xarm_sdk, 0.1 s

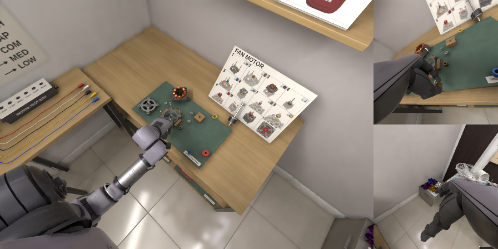R 403 -362 247, 31 13 -94, 38 -92 0, 96, tips 15 -12 123, 26 105 124, 5 106 125, -16 106 122, -40 102 103. L 382 344 66, 0 0 -100, -92 -40 -1, 2, tips 15 -34 125, 21 -59 126, 5 -44 66, -12 -41 59, -27 -39 54. Base. Head 43 63. Camera 206 43 833, 33 31 -89, 68 -73 0
right.set_servo_cartesian([402.5, -362.2, 246.5, -179.8, -19.8, 22.6])
right.set_gripper_position(850)
right.move_thumb(15.0, -12.0, 123.1)
right.move_index(25.9, 105.4, 124.4)
right.move_middle(5.0, 106.2, 125.3)
right.move_ring(-16.1, 106.2, 121.7)
right.move_little(-39.7, 102.0, 103.2)
left.set_servo_cartesian([382.5, 344.1, 65.7, -179.7, 0.1, -66.4])
left.set_gripper_position(18)
left.move_thumb(14.5, -34.0, 124.7)
left.move_index(21.4, -58.5, 125.7)
left.move_middle(5.0, -43.5, 66.4)
left.move_ring(-11.6, -41.3, 59.0)
left.move_little(-27.4, -38.6, 53.7)
base.move(0.0, 0.0, 0.0)
head.move(43.2, 63.1)

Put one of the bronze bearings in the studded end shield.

right.set_servo_cartesian([402.6, -362.1, 246.5, -179.8, -19.8, 22.6])
left.set_servo_cartesian([382.7, 344.3, 65.7, -179.7, 0.1, -66.4])
left.set_gripper_position(2)
left.move_thumb(14.5, -34.5, 124.7)
left.move_index(21.4, -57.6, 125.3)
left.move_middle(5.0, -43.5, 66.2)
left.move_ring(-11.4, -40.8, 59.6)
left.move_little(-27.1, -38.6, 53.6)
